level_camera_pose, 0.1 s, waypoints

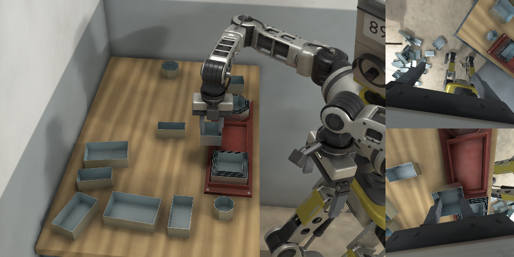R 60 960 1032, -1 100 0, 100 1 -3, 39. L 268 762 642, 0 100 0, -26 0 97, 110. Base. Camera 1065, 0 68 73, 100 -1 0
R515740508499600500600501497039 L567690410500600500474500597110 B500500500

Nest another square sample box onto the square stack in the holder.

R527740492500600500600500499050 L567690411
